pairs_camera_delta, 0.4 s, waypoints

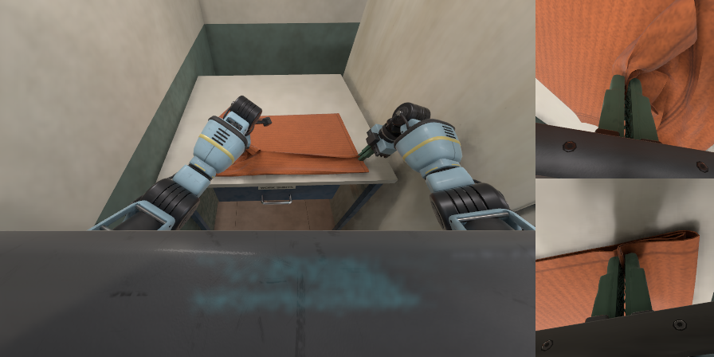R 372 -86 723, -27 48 83, 2 87 -49, 4. L -111 -141 710, -24 21 95, 9 98 -19, 4. Base. Head 0 54. Camera 715, 0 -58 -81

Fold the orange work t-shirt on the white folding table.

R: position x=-4 y=-17 z=+11 rotation rx=+0.0 ry=+0.3 rz=+0.4 grip=-2 | L: position x=-3 y=-21 z=+15 rotation rx=+0.5 ry=+0.3 rz=+0.4 grip=-2 | base forward=-23 left=-8 turn_left=+0.5 | head pan=+0.1 tilt=+0.0
